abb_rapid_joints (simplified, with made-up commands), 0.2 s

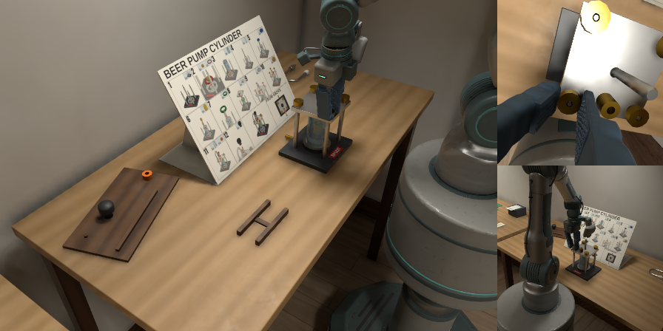R joints -25 0 134 -10 49 -155, 343 111 159, 2 -13 -99, 12 -98 13, 23. Torso joints 125. Base. Camera -100 908 695, 52 -58 -62, -75 -66 0
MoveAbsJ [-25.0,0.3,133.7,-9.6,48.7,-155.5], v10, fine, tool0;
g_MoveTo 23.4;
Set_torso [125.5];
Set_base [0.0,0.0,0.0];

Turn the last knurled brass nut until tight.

MoveAbsJ [-24.9,0.4,133.7,-9.4,48.7,-153.6], v10, fine, tool0;
g_MoveTo 13.7;
Set_base [-0.1,-0.1,0.0];
